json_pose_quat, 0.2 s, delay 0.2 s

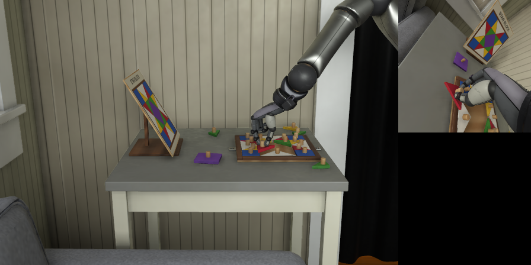R 514 -10 67, 0 0 -100, 96 -28 0, 2, tips 13 29 104, 13 50 105, 6 37 55, -8 34 49. Base. Camera 363 1117 406, 27 -93 -27, -96 -27 -2
{"arm": {"position": [0.514, -0.010, 0.067], "rotation": [0.000, 0.800, 0.601, 0.001], "gripper": 0.002, "thumb": [0.013, 0.029, 0.104], "index": [0.013, 0.050, 0.105], "middle": [0.006, 0.037, 0.055], "ring": [-0.008, 0.034, 0.049]}, "base": [0.000, 0.000, 0.000]}

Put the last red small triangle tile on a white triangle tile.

{"arm": {"position": [0.519, -0.086, 0.060], "rotation": [0.000, 0.800, 0.600, 0.000], "gripper": 0.000, "thumb": [0.013, 0.037, 0.101], "index": [0.014, 0.043, 0.103], "middle": [0.006, 0.038, 0.053], "ring": [-0.008, 0.035, 0.047]}}
